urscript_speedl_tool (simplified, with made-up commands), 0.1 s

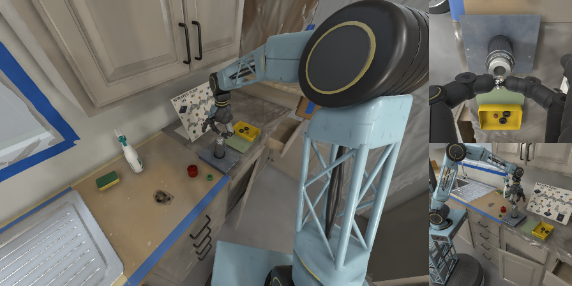R 31 534 614, 0 100 0, -74 0 67, 12, tips 0 -20 157, 30 94 177, 0 16 159, -30 95 176. Base. Head 10 44. Camera 1640, 0 70 72, 100 0 0

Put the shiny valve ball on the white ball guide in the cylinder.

speedl(in_tool([0.007, 0.002, 0.007, 0.00, 0.00, 0.00]), a=5)
rq_move(255)
set_thumb([0.000, 0.000, 0.000])
set_index([0.000, 0.000, 0.000])
set_middle([0.000, 0.000, 0.000])
set_ring([0.000, 0.000, 0.000])
set_base([0.000, 0.000, 0.00])
set_head([0.00, 0.00])
